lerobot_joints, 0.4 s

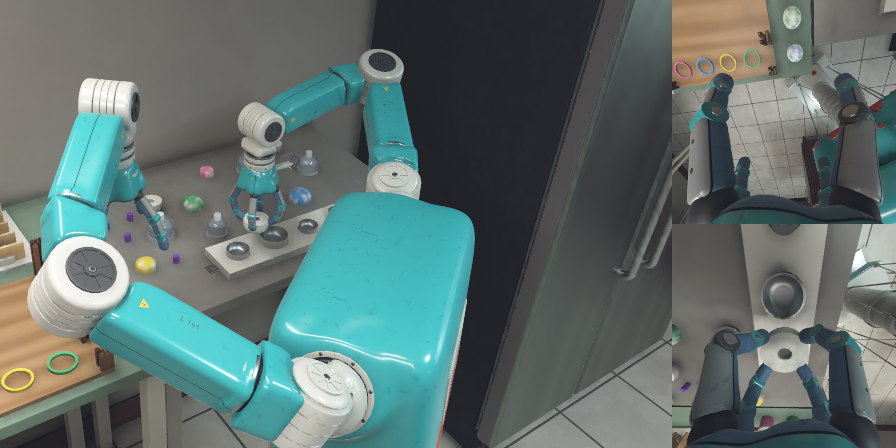R joints 93 94 -81 135 -76 81 141, 332 -326 97, 1 0 -100, -15 99 0, 46, tips 0 -30 123, 31 0 123, 0 30 123, -29 0 123. L joints 117 42 -67 85 -62 107 -15, 412 75 301, 0 0 -100, 0 -100 0, 126, tips 0 73 123, 73 0 123, 0 -73 123, -73 0 123. Torso joints 360. Base. Camera -101 949 1023, 17 -81 -57, -96 -27 10
{"right_j1.pos": 93.5, "right_j2.pos": 94.0, "right_j3.pos": -81.4, "right_j4.pos": 134.9, "right_j5.pos": -75.6, "right_j6.pos": 81.1, "right_j7.pos": 140.8, "right_grip.pos": 37, "right_thumb_x.pos": 0.0, "right_thumb_y.pos": -29.7, "right_thumb_z.pos": 122.7, "right_index_x.pos": 30.6, "right_index_y.pos": 0.0, "right_index_z.pos": 122.7, "right_middle_x.pos": 0.0, "right_middle_y.pos": 30.1, "right_middle_z.pos": 123.0, "right_ring_x.pos": -29.3, "right_ring_y.pos": 0.0, "right_ring_z.pos": 122.7, "left_j1.pos": 117.4, "left_j2.pos": 41.9, "left_j3.pos": -66.6, "left_j4.pos": 85.2, "left_j5.pos": -61.8, "left_j6.pos": 106.8, "left_j7.pos": -14.6, "left_grip.pos": 100, "left_thumb_x.pos": 0.0, "left_thumb_y.pos": 72.7, "left_thumb_z.pos": 123.1, "left_index_x.pos": 72.8, "left_index_y.pos": 0.0, "left_index_z.pos": 123.1, "left_middle_x.pos": 0.0, "left_middle_y.pos": -72.8, "left_middle_z.pos": 123.1, "left_ring_x.pos": -72.8, "left_ring_y.pos": 0.0, "left_ring_z.pos": 123.1, "t1.pos": 359.5, "forward.pos": 0.0, "left.pos": 0.0, "turn_left.pos": 0.0}

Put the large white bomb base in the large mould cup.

{"right_j1.pos": 91.1, "right_j2.pos": 104.7, "right_j3.pos": -81.3, "right_j4.pos": 138.1, "right_j5.pos": -74.9, "right_j6.pos": 80.9, "right_j7.pos": 132.9, "right_grip.pos": 25, "right_thumb_x.pos": 0.0, "right_thumb_y.pos": -17.9, "right_thumb_z.pos": 118.5, "right_index_x.pos": 13.9, "right_index_y.pos": 0.0, "right_index_z.pos": 116.5, "right_middle_x.pos": 0.0, "right_middle_y.pos": 12.0, "right_middle_z.pos": 116.7, "right_ring_x.pos": -12.3, "right_ring_y.pos": 0.0, "right_ring_z.pos": 116.4, "left_j1.pos": 117.4, "left_j2.pos": 41.9, "left_j3.pos": -66.6, "left_j4.pos": 85.2, "left_j5.pos": -61.8, "left_j6.pos": 106.8, "left_j7.pos": -14.6, "left_grip.pos": 100, "left_thumb_x.pos": 0.0, "left_thumb_y.pos": 72.7, "left_thumb_z.pos": 123.1, "left_index_x.pos": 72.8, "left_index_y.pos": 0.0, "left_index_z.pos": 123.1, "left_middle_x.pos": 0.0, "left_middle_y.pos": -72.8, "left_middle_z.pos": 123.1, "left_ring_x.pos": -72.8, "left_ring_y.pos": 0.0, "left_ring_z.pos": 123.1, "t1.pos": 359.5, "forward.pos": 0.0, "left.pos": 0.0, "turn_left.pos": 0.0}
